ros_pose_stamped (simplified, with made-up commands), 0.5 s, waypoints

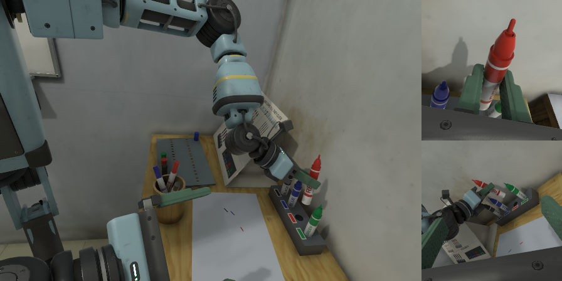R 420 332 244, 7 99 -10, 75 -12 -65, 110. L 376 686 168, 64 66 -40, 76 -62 20, 20. Base. Camera 563 194 503, -68 55 -49, 58 81 11
right_pose: {position: {x: 0.4205, y: 0.3323, z: 0.2440}, orientation: {x: -0.685, y: -0.286, z: -0.302, w: 0.598}}
right_gripper: {position: 0.1100}
left_pose: {position: {x: 0.3756, y: 0.6861, z: 0.1678}, orientation: {x: -0.730, y: -0.408, z: -0.526, w: 0.157}}
left_gripper: {position: 0.0202}
base: {forward: 0.0000, left: 0.0000, turn_left: 0.000}

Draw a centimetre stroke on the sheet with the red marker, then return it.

right_pose: {position: {x: 0.4207, y: 0.3322, z: 0.2442}, orientation: {x: -0.685, y: -0.286, z: -0.302, w: 0.598}}
left_pose: {position: {x: 0.3818, y: 0.6874, z: 0.1147}, orientation: {x: -0.767, y: -0.348, z: -0.490, w: 0.225}}
left_gripper: {position: 0.0177}
base: {forward: 0.0001, left: -0.0002, turn_left: 0.000}
